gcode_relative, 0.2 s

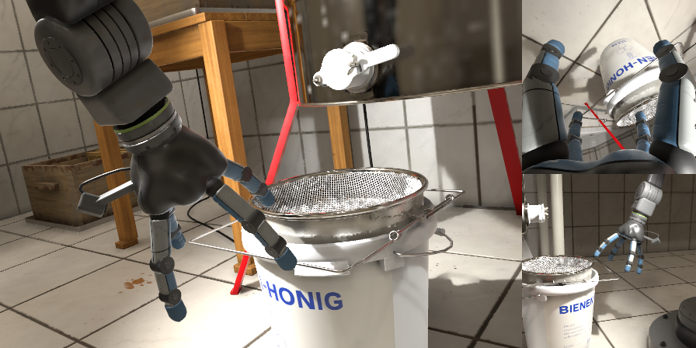R 296 -195 280, 42 -1 -91, 91 -2 42, 150, tips 0 -86 147, 86 0 147, 0 86 147, -86 0 147. Camera -47 -571 454, 73 65 -19, 64 -76 -15

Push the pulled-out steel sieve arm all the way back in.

G91 G1 X-0.4 Y-0.9 Z-0.3
